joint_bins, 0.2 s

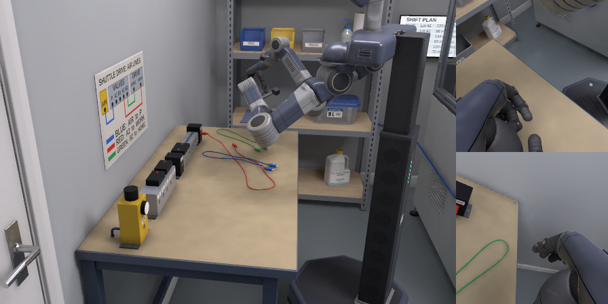R joints -50 59 41 95 -42 -97 -10, 545 -62 226, 0 0 -100, 100 0 0, 96, tips 15 -12 123, 21 106 124, 4 106 125, -13 107 122, -28 104 102. L joints 43 58 -79 96 89 -94 -29, 352 102 91, -37 19 -91, -1 98 21, 10, tips 17 -29 106, 17 -64 108, 6 -44 74, -10 -40 66, -21 -39 59. Torso joints 627. Base. Camera -399 1662 725, 49 -78 -38, -85 -53 0

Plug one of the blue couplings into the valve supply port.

129 128 129 128 129 128 127 255 128 128 128 128 128 128 128 128 128 128 128 128 128 128 128 127 128 128 128 128 128 129 25 128 128 128 128 128 128 128 128 128 128 128 128 128 128 128 128 118 167 128
